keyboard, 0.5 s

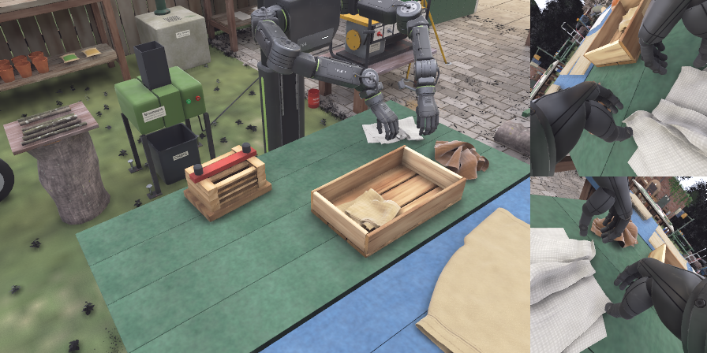R 373 814 1294, -1 100 0, 68 0 -73, 33, tips 13 17 104, 18 62 105, 3 63 105, -10 63 102, -24 65 92. L 494 809 1303, 0 100 1, 2 -1 100, 34, tips 13 -16 105, 18 -62 105, 4 -62 105, -11 -63 103, -23 -65 92. Base. Camera 858, -4 60 80, 100 6 0

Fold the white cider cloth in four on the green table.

R> a1 f22 L> d1 f25 x1
